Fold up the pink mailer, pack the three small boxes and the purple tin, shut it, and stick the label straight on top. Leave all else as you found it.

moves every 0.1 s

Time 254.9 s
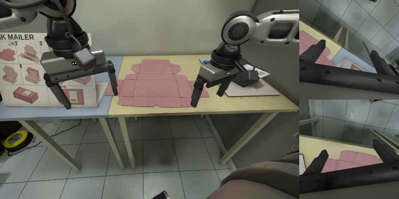C542 R549570326500600500410500456110e610509289 L461555311500600500410500456110e407510265 E474543

hold
R500498500 L500498500
R500492500e500492500 L500492500e500492500
R500484500e500484500 L500484500e500484500
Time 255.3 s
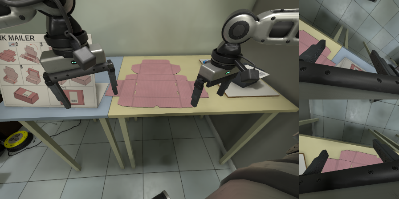C543 R549570326500600500410500456110e610510289 L461555310500600500410500456110e407511264 E474543

R500478500e500479500 L500478500e500478500
R500474500e500477499 L500474500e501476500
R500475500e500477499 L500475500e501477500
R500478500e500478500 L500478500e500479500
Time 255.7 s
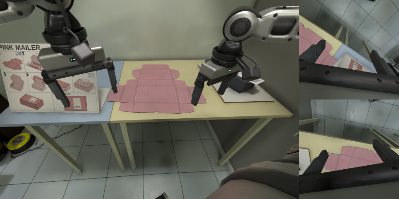C542 R549569326500600500410500456110e610510289 L461554311500600500410500456110e407510264 E474543

R500479500e500478500 L500479500e500479500
R500480500e500479500 L500480500e500479500
R500480500e500480500 L500479500e500479500
R500480500e500480500 L500480500e500480500
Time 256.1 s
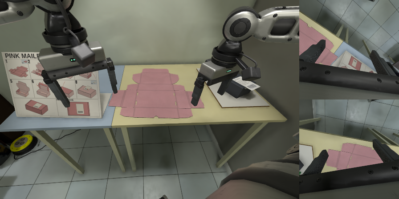C542 R549569326500600500410500456110e610509289 L461554311500600500410500456110e407509264 E474543

R500481500e500480500 L500481500e500481500
R500485500e500482501 L500485500e499483500
R500492500e500488502 L500492500e499488500
hold
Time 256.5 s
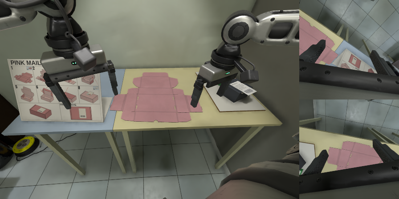C542 R549571326500600500410500456110e610510289 L461556310500600500410500456110e407510265 E474542

hold
hold
hold
hold
hold
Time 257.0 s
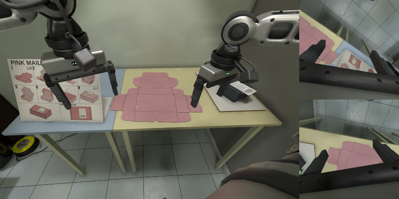C542 R549571326500600500410500456110e610509289 L461556310500600500410500456110e407510264 E474543

R500500500500501501500
R500501500500502501500
R500503500499503502500
R500504500498504503500e504512499
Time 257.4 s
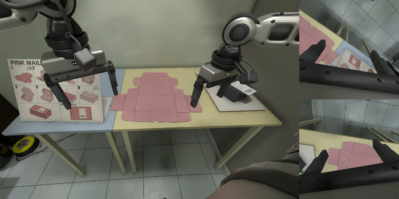C542 R549571326498600499409497459110e611511289 L461556311500600500410500456110e407510264 E474543

R499505501498505504500e506518499
R498506501498506505500e505519499
R495507500498506505500e505522500
R493507500497505505500e502522503
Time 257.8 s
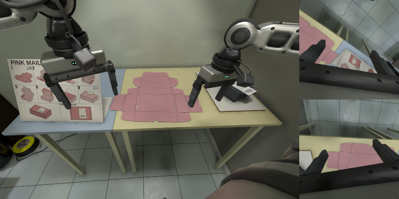C542 R547574326490599496406489467110e613519289 L461555311500600500410500456110e407510265 E474543

R490508500497505506500e501525505
R486509500496504506500
R481508500496503506500
R478509499496502505500e492524515
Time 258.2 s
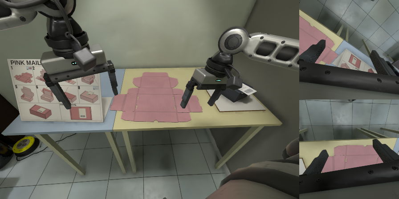C542 R541578326481598491406479473110e612530292 L461555311500600500410500456110e407510264 E474543

R475507499497500504500e489523517
R473505499497499503500e485519520
R472503498497498502500e483515521
R471501499499497500500e480512523
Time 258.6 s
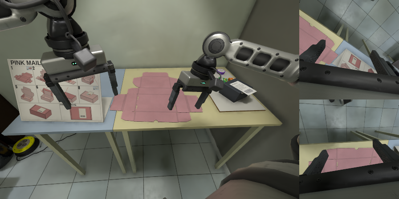C542 R529580325478597487407475472110e606538300 L461556311500600500410500456110e407510264 E474543

R471500499500496499500e478507524
R472499498501495498500e476501524
R474497499502495497500e476497523
R477496500503495496500e474493522
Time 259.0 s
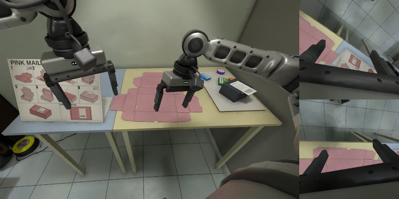C542 R519579325482597487408478466110e596539311 L461555311500600500410500456110e407510265 E474543

R480495500503495495500e475489520
R483495500504496494500e478488517
R486495501505497494500e478487515
R489495502505497494500e482486512
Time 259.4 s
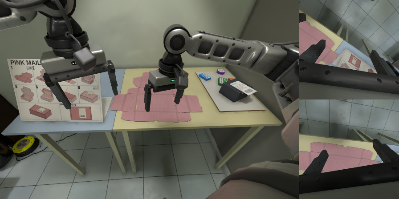C542 R510576325492599493409490459110e586534318 L461555311500600500410500456110e407509265 E474543

R492495503505498495500e485486509
R493495503505498496500e487488507
R495496502504499496500e490492506
R497497502503499497500e492493503
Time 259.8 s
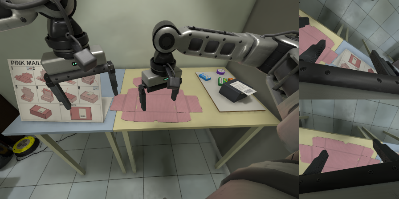C542 R508575327499600499410499456110e580530322 L461556311500600500410500456110e407510264 E474543

R498499501
hold
R500499500500500500500
hold
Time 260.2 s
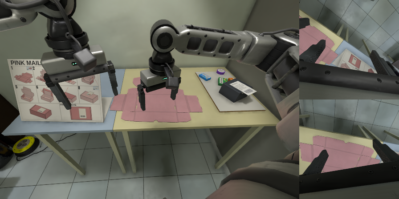C542 R508575327500600500410500456110e579529322 L461556310500600500410500456110e407510265 E474543

R500500500
hold
B498500495
B492500485
B485500471
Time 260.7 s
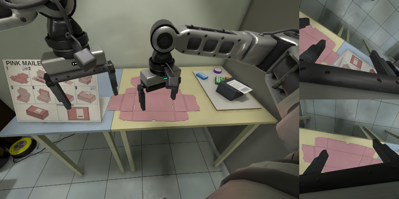C543 R508575327500600500410500456110e578529323 L461556310500600500410500456110e406510264 E474543

R502499499 L502499499 B478501458
B473501446
L501500500 B468502437
R501500500 B465502430
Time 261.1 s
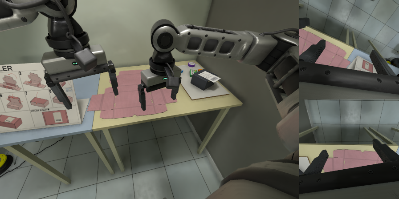C543 R508575327500600500410500456110e576529326 L461556311500600500410500456110e405510264 E474543

B463503426
B462503425
R500500499 L500500500 B462503426
B465502430
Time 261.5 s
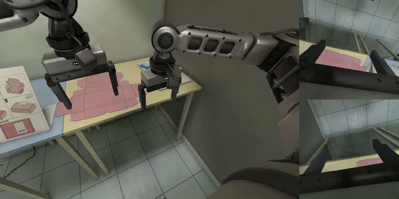C542 R508575327500600500410500456110e576529326 L461556311500600500410500456110e405510264 E474543

B468502436
B473501445
R499500500 B478501456
L499500500 B485501469
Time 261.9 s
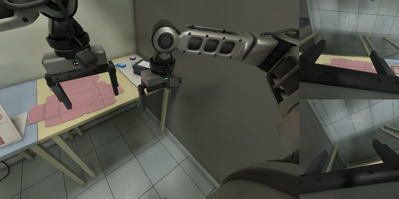C542 R508575327500600500410500456110e578529324 L461556311500600500410500456110e406510265 E474543

R498500501 L498500500 B491500483
B499500495
B510500502
R499501501 B521500504
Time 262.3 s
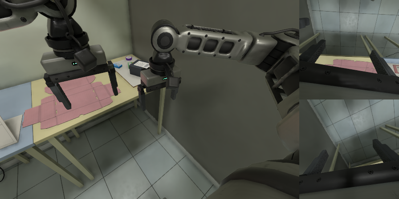C542 R508575327500600500410500456110e580529321 L461555311500600500410500456110e407510264 E474543

B532500505
L499501501 B542500507
B551500509
B557501509
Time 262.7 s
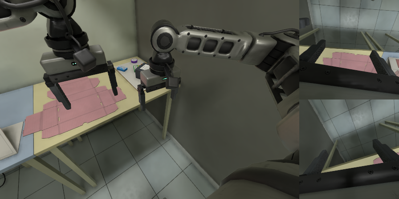C542 R507575327500600500410500456110e579529322 L461555311500600500410500456110e406510265 E474543

B562501510
B566501511
B567500511
B566500511
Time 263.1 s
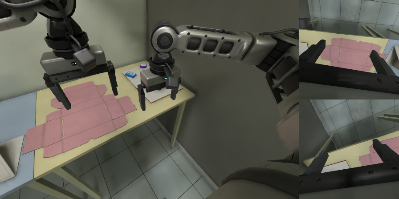C543 R508575327500600500410500456110e581529318 L461556310500600500410500456110e408510261 E474543

B563501510
B558501509
B550501508
B542500507
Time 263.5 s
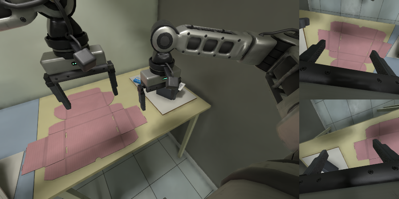C543 R508575327500600500410500456110e579529322 L461556310500600500410500456110e407510264 E474543

B532500506
B522500504
B511500502
hold
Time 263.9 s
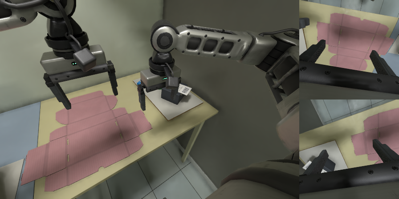C543 R508575327500600500410500456110e579529322 L461556310500600500410500456110e407510264 E474543

hold
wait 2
R500500500
hold
hold
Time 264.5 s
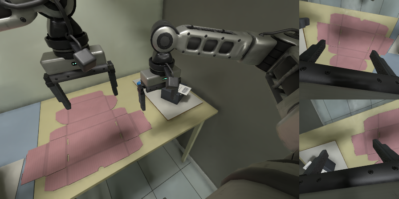C542 R508575327500600500410500456110e579529322 L461556311500600500410500456110e406510264 E474543

hold
E512503
E534509
E557516
E565518
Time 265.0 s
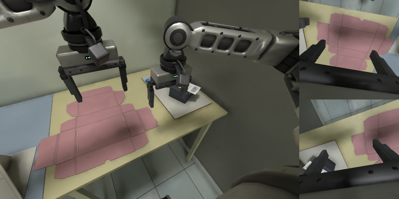C544 R518574326500600500406500466110e589528313 L470555315500600500406500466110e411509275 E480544

E550514
hold
hold
hold
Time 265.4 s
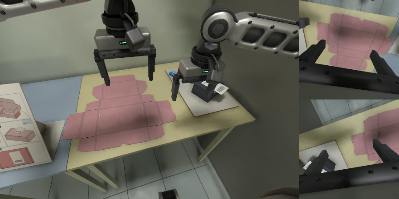C547 R534573322500600500402500482110e602527298 L485554319500600500402500482110e420508289 E489547

hold
hold
hold
R499501500 L504503493494493492500
R497503500500500500494 L509506484488484484497
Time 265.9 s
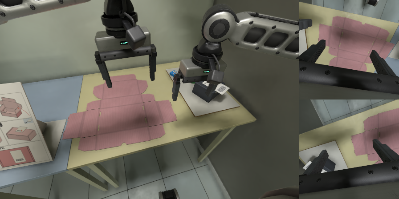C547 R535574321500600500401500483107e602527297 L487555317508600494403506476109e419510290 E490547

R494505499 L513507477480474476500
R493506499500500501493 L517505473474468470500
R491507499 L517498475470464469500
R489509499500500501491 L515489481467463471496
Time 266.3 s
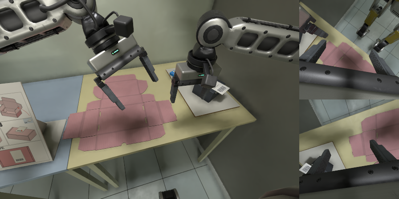C547 R531576321499600500401499483088e601528298 L494555306554580474434522428103e405524286 E490547

R487511498500500501500 L513481489465463474500e466529476
R486513498499500502491 L509477496463463476500
R485514498 L504475504462464478500
R486514499500500502491 L499475512461466478497
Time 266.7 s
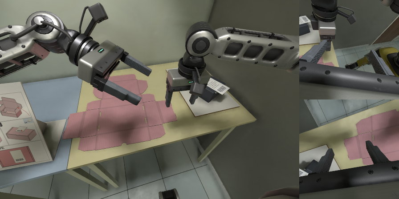C547 R526581320497600499402497483079e597531301 L497547305586545479479494402103e392536275 E490547

R487515498 L494476519459467479500
R488516498500499502491 L490478524458467479500
R488517499 L485481530458468480500e483505476
R490517499500500502490 L480486535457469480500e485498479
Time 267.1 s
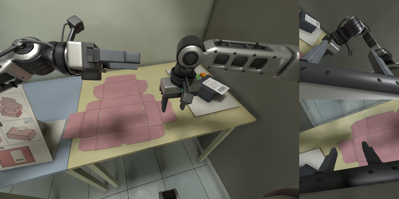C547 R520589320494600499402494482051e594535303 L492537317599509513516431429100e384541264 E490547

R491518499 L476493538456470479500e487496481
R492519499500500501492 L472499538456471479500e489492484
R492519499499500502500 L469505538456471478500e491488487
R493519499500500502493 L467511537457471478500
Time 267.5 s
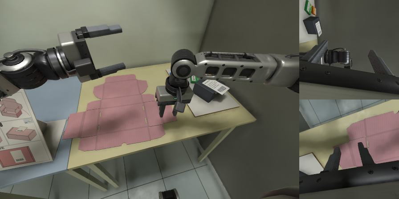C547 R517596319492600498402492483043e591539304 L481537331588501548509401486100e379538257 E490547

R494520499 L466518534457472478500
R495520499500499501496 L464524531456472478500
R496520500 L465531525456471478500
R496520500500500501500 L466536517457470478500e502481502
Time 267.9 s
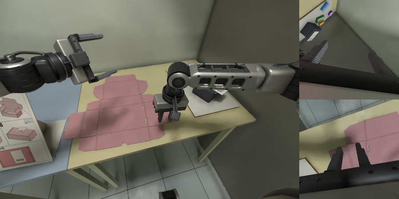C547 R514606319491600498402490482032e590543304 L465549345560521577464421549100e377527256 E490547

R497520499 L467542508457470479500e502486502
R499520500 L467546499456469480500
R500519500500500501500 L470548488456468482500
R500518500500500501497 L472550477456468484500
